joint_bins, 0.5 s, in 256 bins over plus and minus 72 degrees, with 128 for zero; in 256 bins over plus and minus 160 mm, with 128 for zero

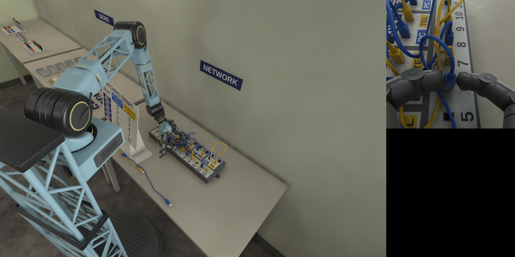R joints -11 78 -8 100 -54 51 -99, 535 -171 69, -31 -77 -56, -93 37 1, 14, tips 0 -20 157, 30 117 163, 0 17 160, -30 118 163. Torso joints 772. Base. Camera -250 -558 1050, 68 26 -69, 41 -91 6

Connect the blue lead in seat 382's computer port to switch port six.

128 125 128 131 128 128 127 31 128 128 129 128 130 127 128 128 128 128 131 126 128 128 128 128
